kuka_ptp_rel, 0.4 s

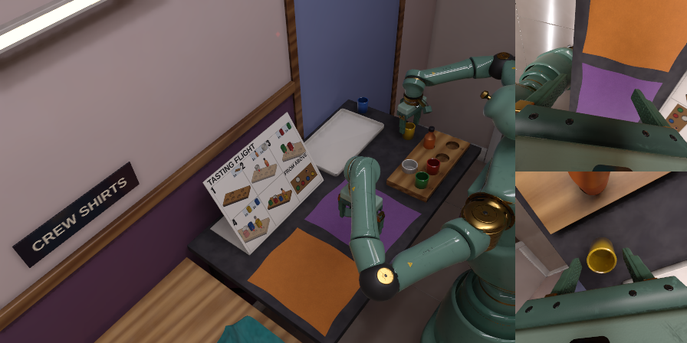R joints 105 48 -101 92 -117 98 -156, 544 -283 56, 0 0 -100, 19 98 0, 71. L joints 103 75 -71 127 155 -136 15, 377 329 188, -1 0 -100, 100 -1 -1, 110. Torso joints 267. Base. Camera -80 1088 1276, 54 -48 -69, -74 -66 -12

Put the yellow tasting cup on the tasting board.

R: PTP_REL {A1 -1.30, A2 -0.08, A3 -0.12, A4 -0.23, A5 -0.25, A6 -1.40, A7 0.59}
L: PTP_REL {A1 -0.01, A2 -0.05, A3 -0.02, A4 -0.04, A5 -0.02, A6 0.00, A7 0.01}
